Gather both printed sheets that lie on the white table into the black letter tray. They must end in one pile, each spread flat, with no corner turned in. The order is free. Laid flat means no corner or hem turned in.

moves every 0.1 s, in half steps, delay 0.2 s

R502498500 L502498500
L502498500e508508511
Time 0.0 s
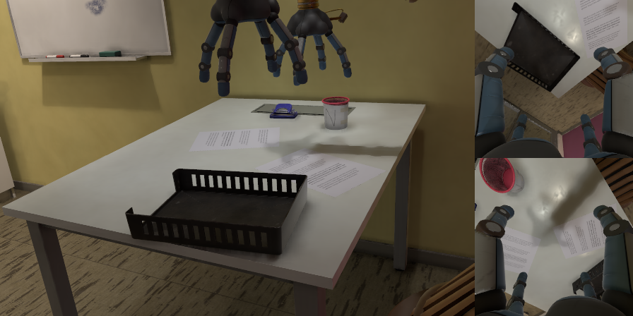C521 R551570591500600500453500412196t500390679i609500679m500609679r391500679e647512554 L505549483500600500547500588195t500610679i610500679m500390679r390500679e562495398

Le524522525
R504500501 Le534528535
Le534528539
Le533528542
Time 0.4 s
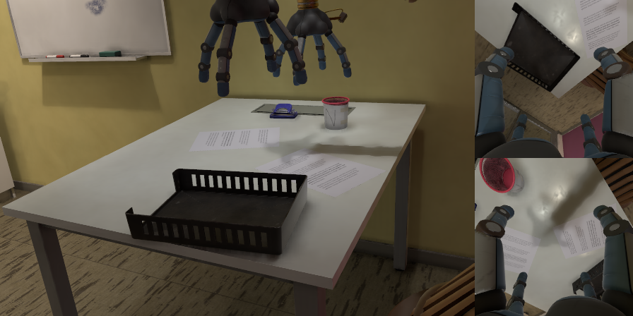C521 R551570591500600500453500412196t500390679i609500679m500609679r391500679e647512554 L505549483500600500547499588195t500610679i610500679m500390679r390500679e567499402

Le533526542
Le531524544
Le531522544
Le529520544
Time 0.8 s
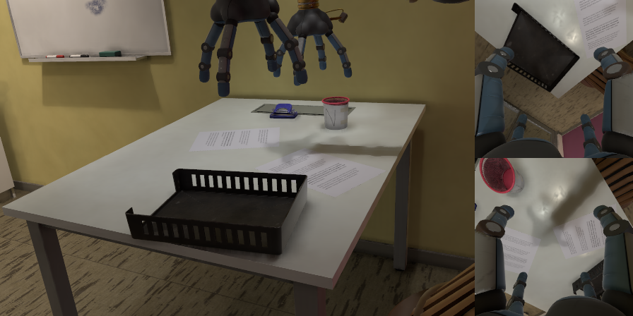C521 R551570591500600500453500412196t500390679i609500679m500609679r391500679e647512554 L505548483501600501547499588195t500610679i610500679m500390679r390500679e575505411

Le529518544
Le527516546
Le527514546
Le525512547
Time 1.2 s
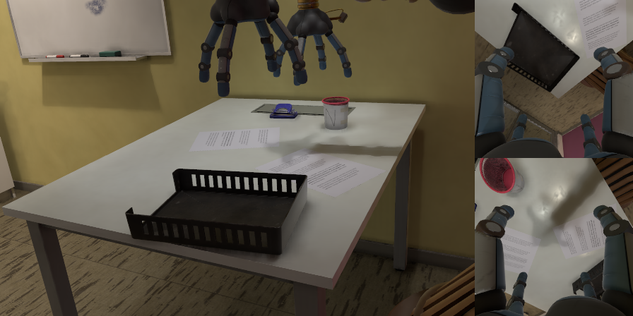C521 R551570591500600500453500412196t500390679i609500679m500609679r391500679e647512554 L505549483501600501547499588195t500610679i610500679m500390679r390500679e582509420

Le525510547
Le523510547
Le521508545
Le518506540
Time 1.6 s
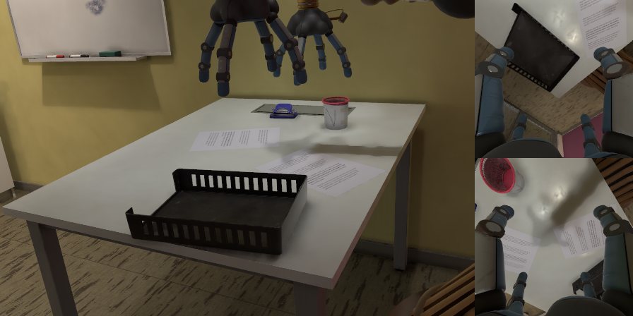C521 R551570591500600500453500412196t500390679i609500679m500609679r391500679e647512554 L505549483501600501547499588195t500610679i610500679m500390679r390500679e588511431

Le515504534
Le512502526
hold
Le503500510
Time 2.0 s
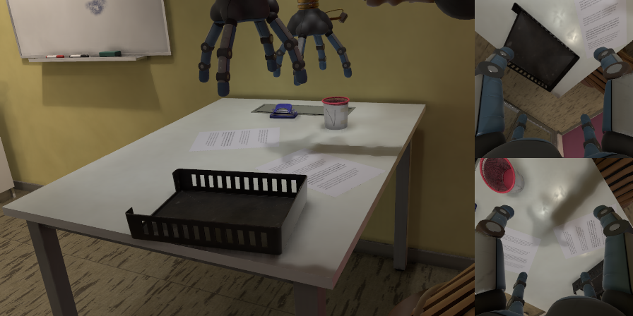C521 R551570591500600500453500412196t500390679i609500679m500609679r391500679e647512554 L505548484501600500547499588195t500610679i610500679m500390679r390500679e593512439

hold
hold
Le501500504
hold
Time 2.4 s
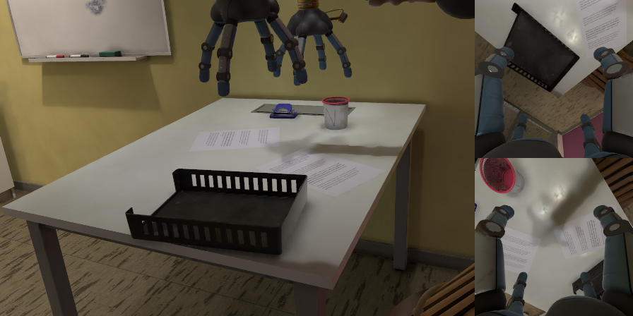C521 R551570591500600500453500412196t500390679i609500679m500609679r391500679e647512554 L505549484501600500547500588195t500610679i610500679m500390679r390500679e594512441

hold
hold
hold
Le498500502
L502498500500500502500
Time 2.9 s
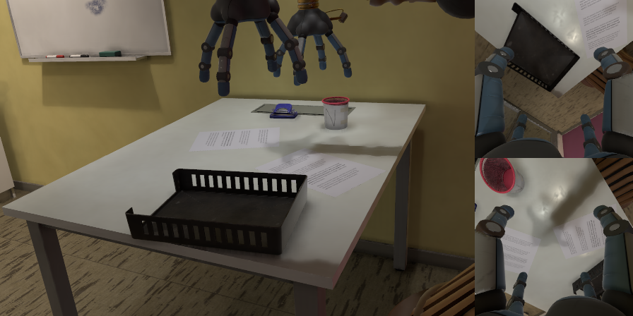C521 R551570591500600500453500412196t500390679i609500679m500609679r391500679e647512554 L505549484500600500547500588195t500610679i610500679m500390679r390500679e595513443

hold
hold
hold
hold
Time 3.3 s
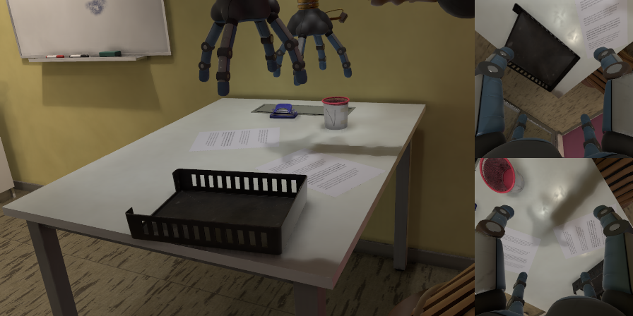C521 R551570591500600500453500412196t500390679i609500679m500609679r391500679e647512554 L505549484500600500547500588195t500610679i610500679m500390679r390500679e595513444

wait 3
Le494500501
hold
hold
L502498500
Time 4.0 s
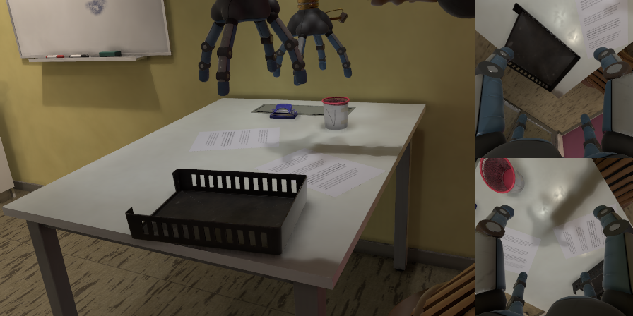C521 R551570591500600500453500412196t500390679i609500679m500609679r391500679e647512554 L505549484500600500547500588195t500610679i610500679m500390679r390500679e596513444

hold
hold
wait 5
Le497500505
hold
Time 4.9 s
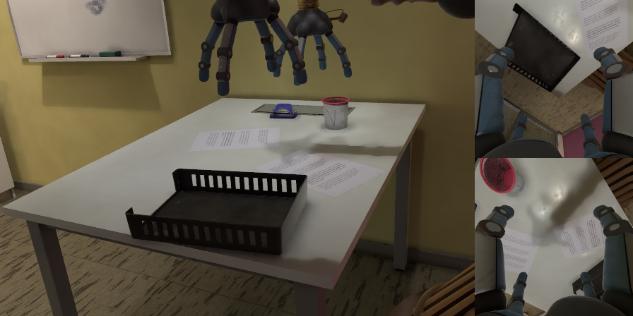C521 R551570591500600500453500412196t500390679i609500679m500609679r391500679e647512554 L505549484500600500547500588195t500610679i610500679m500390679r390500679e595513444

R502500498t500503500i498500500m500498500r502500500 L504500501t500497500i497500500m500503500r503500500
R501506492496504503500t500508500i492500500m500492500r508500500 L516512500500500502500t500492500i491500500m500508500r509500500
R500514484492508503500t500512500i488500500m500488500r512500500 L534526499501500506500t500488500i488500500m500512500r512500500e550502495
R500524472488512504500t500510500i489500500m500489500r511500500 L556546498502500512500t500490500i489500500m500511500r511500500
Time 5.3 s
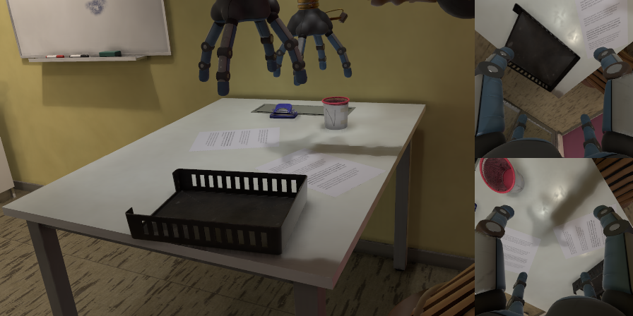C521 R551570590500600500453500412196t500392679i608500679m500608679r392500679e648512553 L505549484500600500547500588195t500608679i608500679m500392679r392500679e597513445

R498532462484514504500t500508500i489500500m500489500r511500500 L580570496505502519500t500492500i489500500m500511500r511500500
R500538458483516507500t500505500i489500500m500489500r511500500 L598586491503502522500t500495500i489500500m500511500r511500500
R502536457483518507500t500505500i489500500m500489500r511500500 L594578492503502522500t500495500i489500500m500511500r511500500
R500536458483518505500t500506500i489500500m500489500r511500500 L585570497505502519500t500494500i489500500m500511500r511500500e623474459
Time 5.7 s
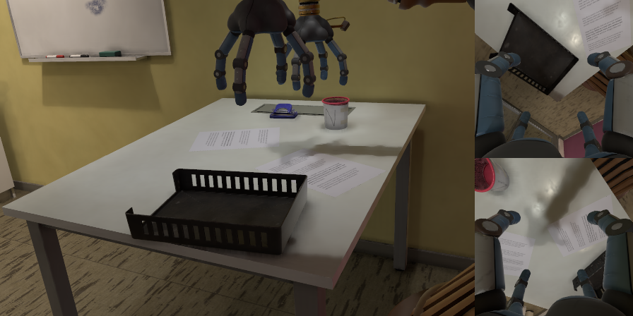C521 R549577584497599490445490417168t500406679i593500679m500593679r407500679e650512552 L517560483492600502547502588168t500595679i593500679m500407679r407500679e621512441

R496538460481516505500t500507500i489500500m500489500r511500500 L581572498505502517500t500493500i489500500m500511500r511500500e607470447
R494538460481516505500t500508500i489500500m500489500r511500500 L578570496507502517500t500492500i488500500m500511500r511500500e596464441
R496538458480518503500t500509500i489500500m500489500r511500500 L582566496509502517500t500491500i488500500m500512500r512500500e595458447
R497538456480518503500t500509500i489500500m500489500r511500500 L590558496514502512500t500491500i488500500m500512500r512500500e594452453
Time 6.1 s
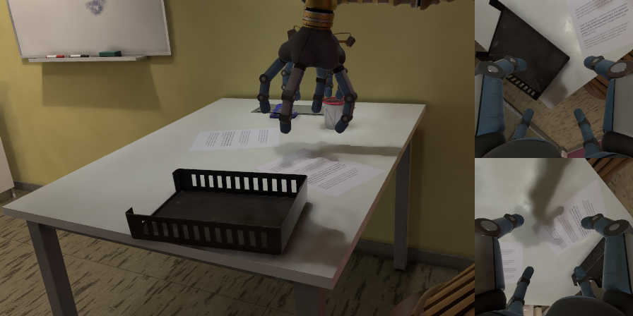C521 R549586573491597476434476429144t500415679i578500679m500578679r422500679e652513551 L536578482477597506548506587144t500586679i577500679m500422679r423500679e645506430

R499538456480516503500t500509500i488500500m500488500r512500500 L596548496522504509500t500491500i488500500m500512500r512500500
R500540458480516501500t500509500i488500500m500488500r512500500 L600536495527504506500t500491500i488500500m500512500r512500500
R500540458480516501500t500509500i488500500m500488500r512500500 L602526495533506503500t500491500i488500500m500512500r512500500
R497540456480516501500t500511500i487500500m500487500r513500500 L596526494536506499500t500489500i488500500m500512500r512500500
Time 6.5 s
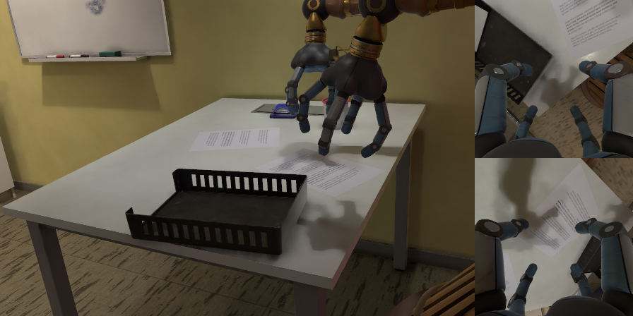C521 R547594564487593465427467440122t500425679i566500679m500566679r434500679e652513551 L553588481471594517550499587121t500575679i565500679m500435679r435500679e664494420

R497540456480516501500t500512500i487500500m500487500r513500500 L588534493538508498500t500488500i488500500m500513500r513500500e518452402
R496538458480516501500t500512500i487500500m500487500r513500500 L570544493536508499500t500488500i487500500m500513500r513500500e484470395
R497532464482514499500t500513500i487500500m500487500r513500500 L552554494534506497500t500487500i487500500m500513500r513500500e460486409
R499528468486510498500t500513500i487500500m500487500r513500500 L540558496530504497500t500487500i487500500m500513500r513500500e451500433
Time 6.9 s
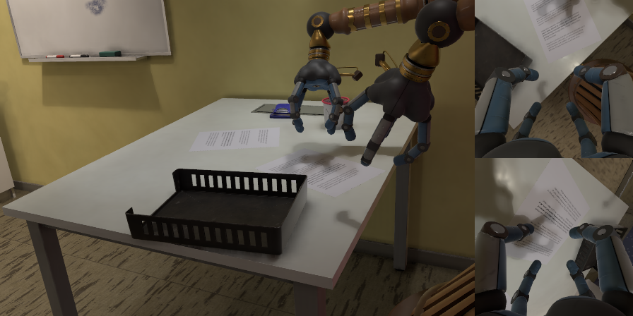C521 R546603553481586452419458458089t500440679i549500679m500549679r451500679e652513551 L574595481473585545555475580089t500560679i549500679m500451679r452500679e669484401

R498522476488508500500t500513499i494500499m500494499r506500499 L526550498522504499500t500487500i488500500m500512500r512500500e454506452
R500516484492506499500t500513499i494500499m500494499r506500499 L518542499518502499500t500487500i494500500m500506500r506500500e454510464
R500510488494506501500t500512500 L516536502516502500500t500487499i495500499m500505499r505500499e452510467
R502512488492504501500t500506498i487500496m500487496r513500496 L516536500514502500500t500497499i494500498m500506498r506500498e449510467
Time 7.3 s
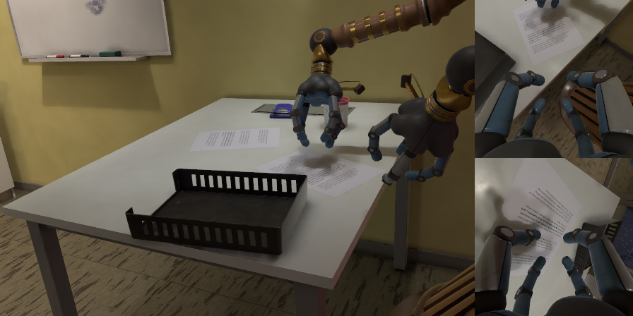C521 R546608548479581446417456467064t500455679i538500679m500538679r462500679e651513552 L579605480476577558556462574061t500545679i536500679m500464679r464500679e659485389

R502514486492504499500t500501500i499500500m500499500r501500500 L514536500512504500500t500489495i480500491m500520491r520500491e445512472
R500510488494504499500t500502500i499500500m500499500r501500500 L514536498512504498500t500496500i499500500m500501500r500500501e453514483
R500508490496504499500t500513496i487500494m500487494r513500494 L514538496512502498500t500498501i505500502r495500502e475516506
R501506494t500501500i502500501m500502501r498500501 L514538496512502498500t500501502e504520538
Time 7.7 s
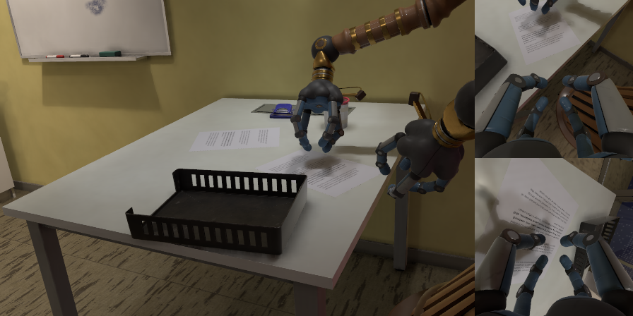C521 R545611545478578442415455472049t500463678i531500677m500532677r468500677e649512552 L582613480477571567558455568037t500533676i523500675m500477675r477500675e648488384

R501504496498502500500t500498501 L512538500514502500500t500499501e514524554
R503504495496502501500 L512538500514502500500m500498501
R503504495496502501500 L512536498512502500500
L512536498512504500500e496526555
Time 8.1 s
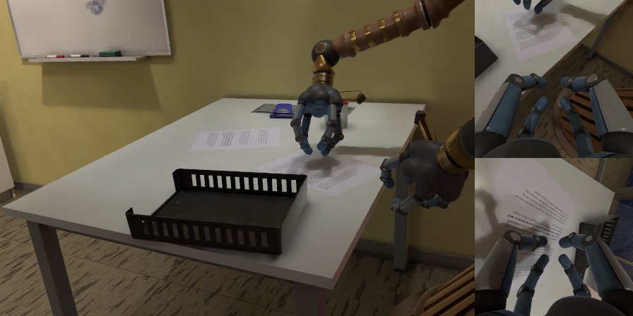C521 R545612543477577441415455474047t500466678i532500678m500532678r468500678e649512552 L585621480479564574558447562044t500533679i532500678m500469678r468500679e649493394

L510530499510502500500
L504516499
L504504499
hold
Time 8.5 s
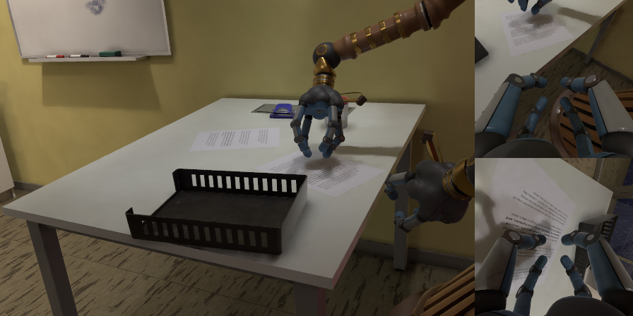C521 R545613543476577440414454475050t500465679i534500679m500534679r466500679e649512553 L586628480479557579559442557044t500532679i532500678m500468679r468500679e649498403

hold
L502500500
hold
R502498500
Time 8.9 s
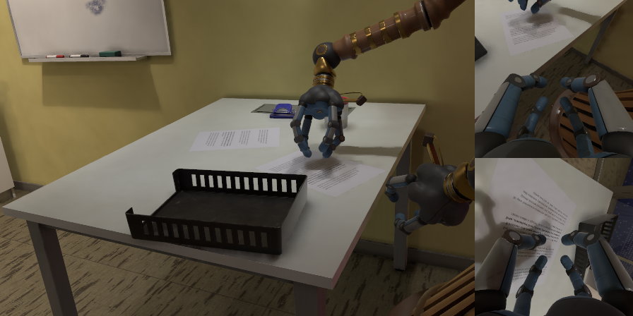C521 R545613543476577440414454475050t500465679i534500679m500534679r466500679e649512553 L587628480480558579559442557044t500532679i532500678m500468679r468500679e648498403

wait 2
R504516497
R504534497
R502542498
R502540498
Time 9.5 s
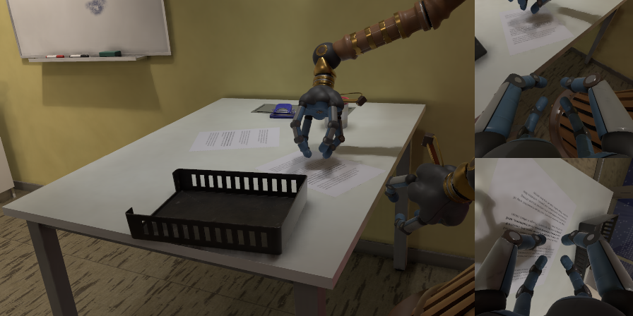C521 R545615542477577440414455475050t500465679i534500679m500534679r466500679e647512553 L587628480480558579559442557044t500532679i532500678m500468679r468500679e648498403

R504536497
R502528498
R509524491t500495503
R515518478t500490505r493496503
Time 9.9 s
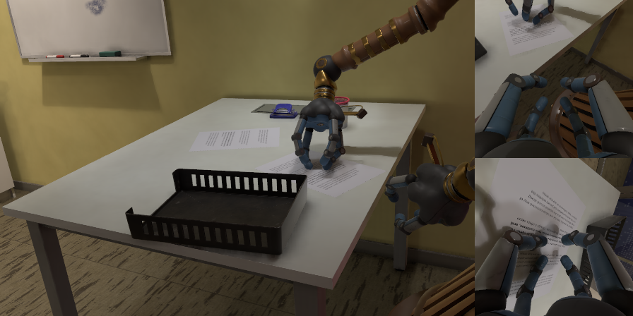C521 R545623542476576440414454476043t500471675i534500679m500534679r470502677e643511555 L587628480480558579559443557044t500532679i532500678m500468679r468500679e648498403

R525516454t500487506r491495504
R539514434t500484508r489494505
R550514418498502498500t500482508r488493505
R555516411t500480509r487492506
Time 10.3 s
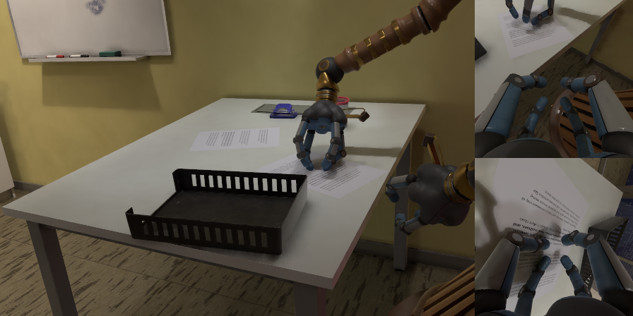C521 R548623535476577441415454475040t500475674i534500679m500534679r471505676e649512552 L587628480480558579559443557044t500532679i532500678m500468679r468500679e648498403

R556516413t500478509r486491506
R549516424t500476509r485491506
R538518442496502499500t500475509r485490505
R528518459t500474509r485489505
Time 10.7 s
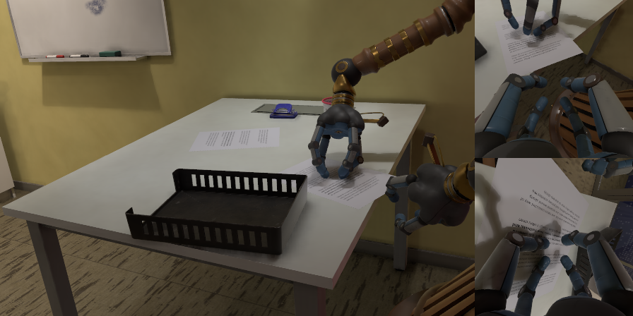C521 R556623521475577442414454476042t500473676i534500679m500534679r469505677e661513545 L587628480480558579559443557044t500532679i532500678m500468679r468500679e648498403

R520504475t500473509r485488505
R516486483t500473508r486487504
R511468490t500475506r489489503
R508456497
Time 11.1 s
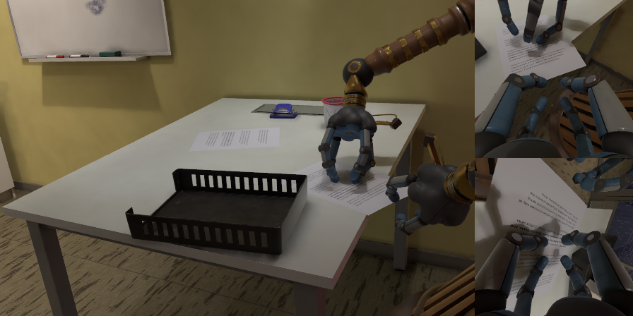C521 R559621515474577442414454477050t500465680i534500679m500534679r462499680e666513543 L587628480480558579559443557044t500532679i532500678m500468679r468500679e648498403

R502466500t500497500r505504499
Rt500516496r510508497
R500498500t500520495r510508497
hold
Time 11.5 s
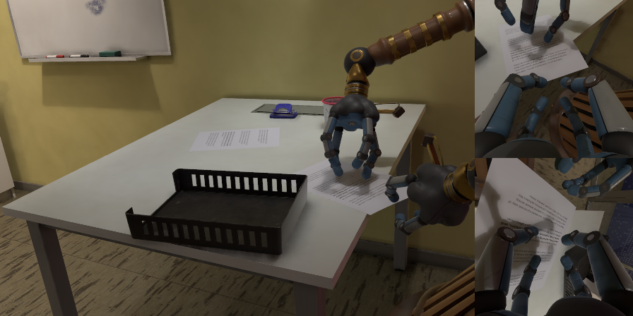C521 R561614514475577441414455477069t500446684i534500679m500534679r457494682e670513542 L587628480480558579559442557044t500532679i532500678m500468679r468500679e649498403

Rt500507498r503502499
hold
R497496509502504498500 L501502506
R489488524505510495500 L501508518
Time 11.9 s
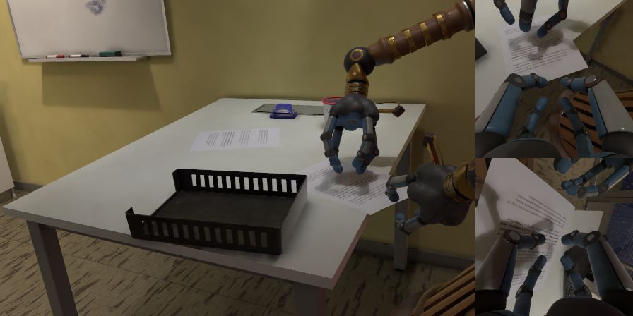C521 R560614514475576440414454477050t500464679i534500679m500534679r465500679e669513542 L587628480480558579559442557044t500532679i532500678m500468679r468500679e648498403

R482480541507520491500 L498512529
R476476554508528489500 L494512537
R473478561510530488500 L494508541
R471482563510532488500 L494502539500500500500
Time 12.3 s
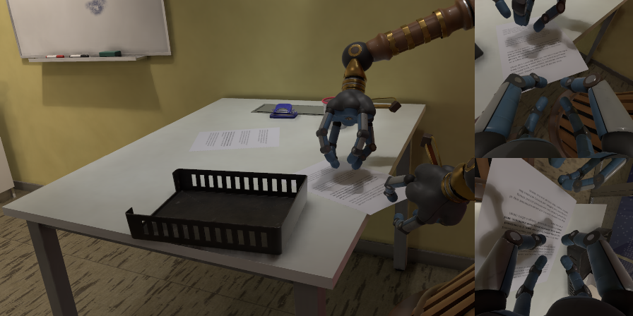C521 R557611521473580446410460486050t500465679i534500679m500534679r465500679e670513542 L586630484479557579559442557044t500532679i532500678m500468679r468500679e647500407

R469488565511534490500 L493498533
R469492565509534491500 L494496529
R469496565509534493500 L495496523
R471498565509534495500 L497494521
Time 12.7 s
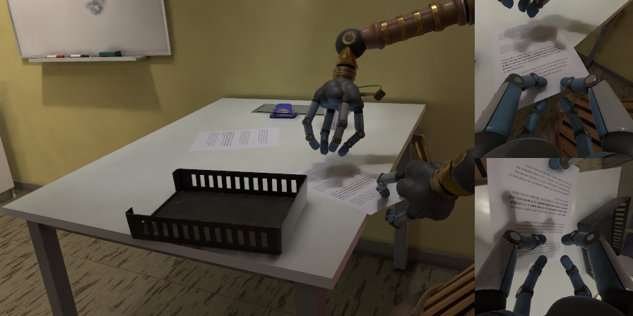C521 R550608537468586461405469509050t500465679i534500679m500534679r465500679e668513542 L585630493479557579559442557044t500532679i532500678m500468679r468500679e645501409

R471498565509534495500 L498492514
R469498565507534495500 L499490508
R469498565508536497500 L501492504
R469498565508536499500
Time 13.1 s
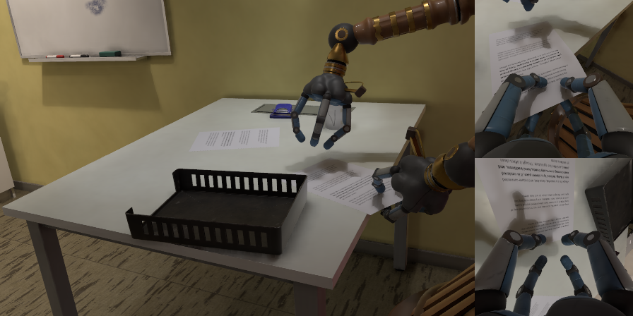C521 R544608551464589473408472528050t500465679i534500679m500534679r465500679e664513544 L584629496479557579559442557044t500532679i532500678m500468679r468500679e645501409

R469498565508536501500
R471500565507536503500
R471500565507536503500
R469498565507534505500
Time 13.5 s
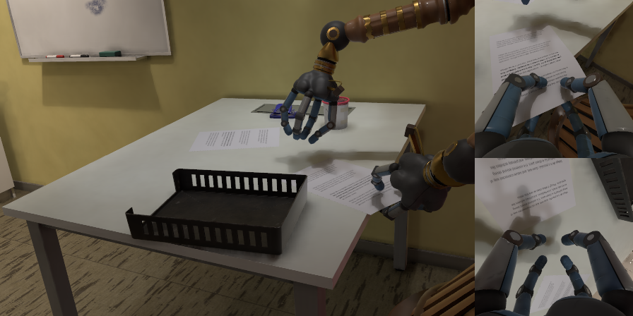C521 R536608566460591488419471551050t500465679i534500679m500534679r465500679e660513546 L584629497480557579559442557044t500532679i532500678m500468679r468500679e645501409

R471498565507534505500
R471498565505536507500
R471500565505536507500
R469500565505534509500
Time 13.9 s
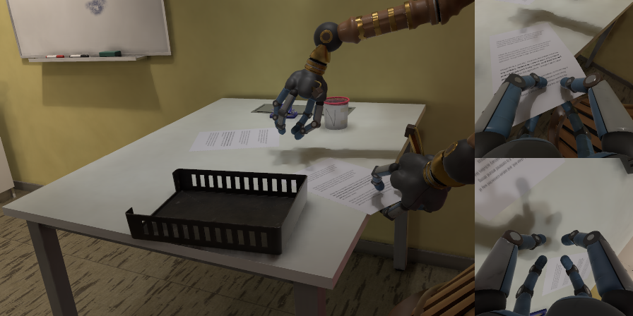C521 R529608583455589505439465571050t500465679i534500679m500534679r465500679e654513549 L584629497480557579559442557044t500532679i532500678m500468679r468500679e645501409

R469498565504534512500
R471500563504534512500
R471504563504534514500
R471508563504534516500
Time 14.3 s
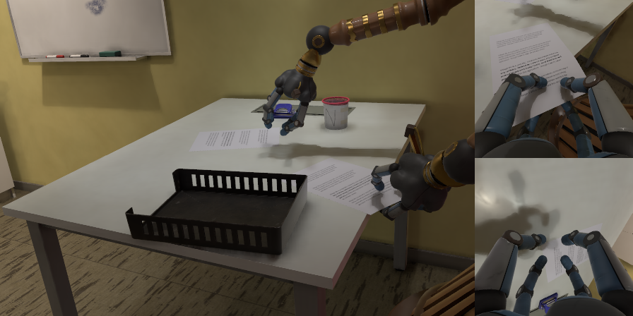C521 R522608596452586517459461582050t500465679i534500679m500534679r465500679e648512553 L584629497480557579559442557044t500532679i532500678m500468679r468500679e645501409

R475514562502532516500
R474518558502530516500
R479520548502524514500
R486514530501518510500
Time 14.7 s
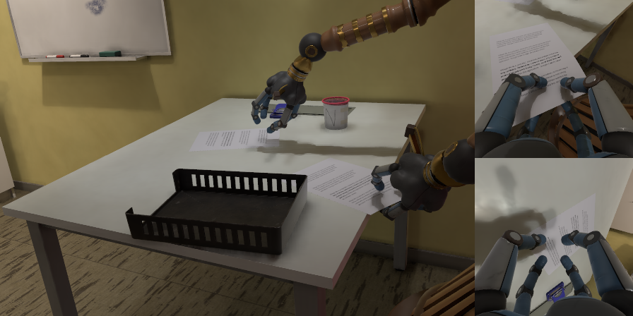C521 R516611610449580531485456589050t500465679i534500679m500534679r465500679e639510557 L584629497480557579559442557044t500532679i532500678m500468679r468500679e645501409

R496506517501510506500
R501502506
hold
R502498498502500500500
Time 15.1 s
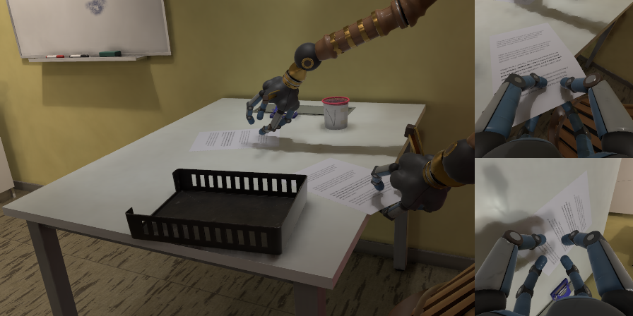C521 R512613617448577537498455589050t500465679i534500679m500534679r465500679e635509559 L584629497480557579559442557044t500532679i532500678m500468679r468500679e645501409

hold
hold
hold
Li492500500m500508500
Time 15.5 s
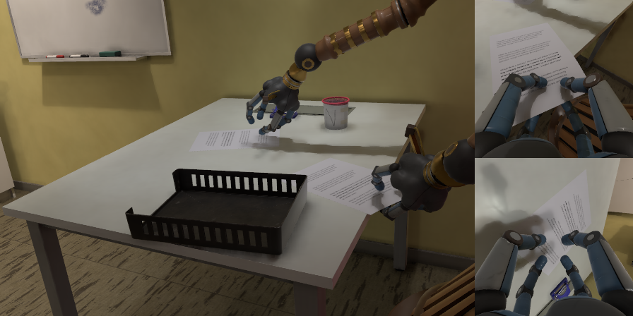C521 R512613617448576538498454589050t500465679i534500679m500534679r465500679e635509559 L584629497480557579559442557044t500532679i532500678m500468679r468500679e645501409

hold
Li492500500m500508500
Li492500500m500508500
Li492500500m500508500
Li492500500m500508500
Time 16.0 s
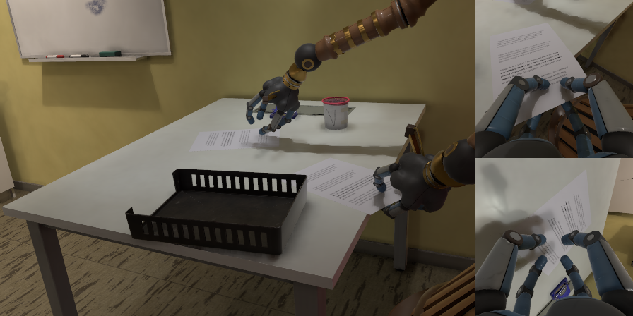C521 R512613617448576538497454589050t500465679i534500679m500534679r465500679e635509559 L584629497480557579559442557036t500532679i524500679m500476679r468500679e645501409

Li492500499m500508499
Li492500499m500508499
Li492500499
Li496500500m500504500
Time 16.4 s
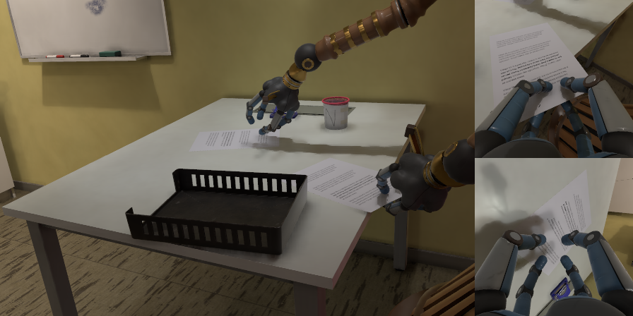C521 R513613617448576538497454589050t500465679i534500679m500534679r465500679e635509559 L584629497480557579559442557026t500532679i514500679m500486679r468500679e645501409

hold
hold
hold
L502494500
L500490500
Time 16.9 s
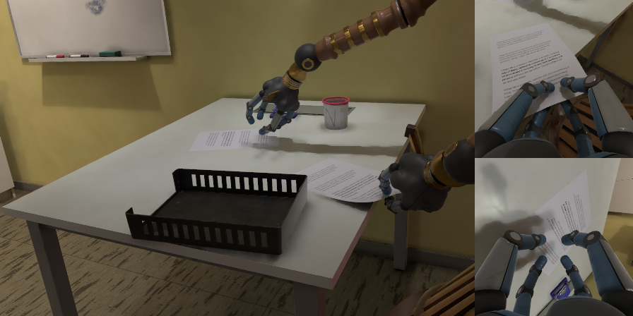C521 R512613617448576538497454589050t500465679i534500679m500534679r465500679e635509559 L584629497480557579559442557024t500532679i512501680m499488680r468500679e645501409

L500484502
L498476502
L497464505500498498500e503486467
L495454507501498496500e499482456
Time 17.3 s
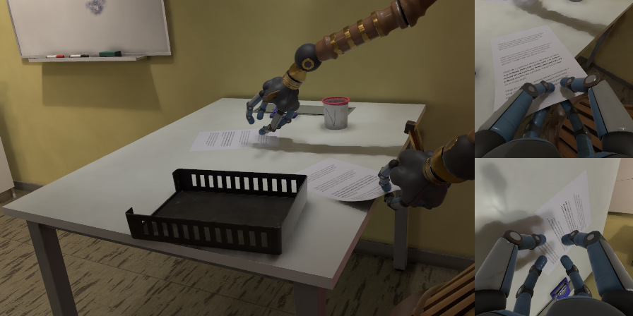C521 R513613617448576538497454589050t500465679i534500679m500534679r465500679e635509559 L583624497480558579558442557024t500532679i512501680m499488680r468500679e646500406

L494442511499498492500
L490432516497498490500
L491432518496496488500e491480451
L489438518498496486500e518486487
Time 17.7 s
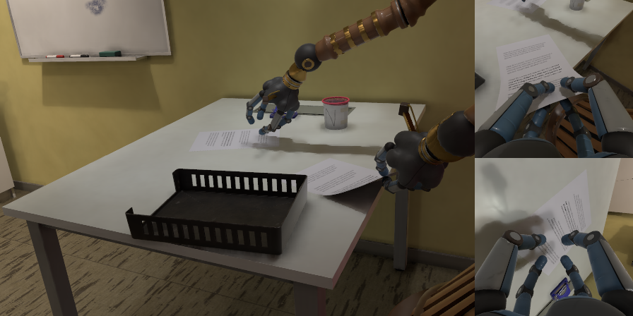C521 R513613617448576538497454589050t500465679i534500679m500534679r465500679e635509559 L582613499482560578554440559024t500532679i512501680m499488680r468500679e644495393

L489440520498496486500e532492509
L485432522495494483500e535494517
L480418529494494477500e532498527
L475408532492494475500e527502534
